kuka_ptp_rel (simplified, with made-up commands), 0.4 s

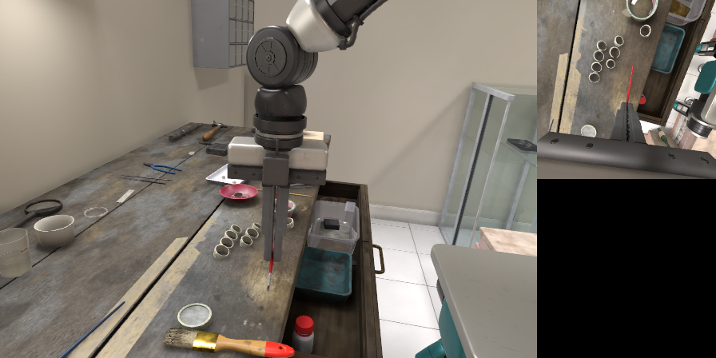R joints -39 68 -38 80 49 49 68, 579 157 51, 0 0 -100, -99 -13 0, 2. Torso joints 258. Camera 496 615 345, 19 -91 -36, -98 -22 4

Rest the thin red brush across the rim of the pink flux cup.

PTP_REL {A1 8.68, A2 -1.12, A3 0.32, A4 1.11, A5 -0.72, A6 -0.33, A7 -8.72}
GRIP(0.1)
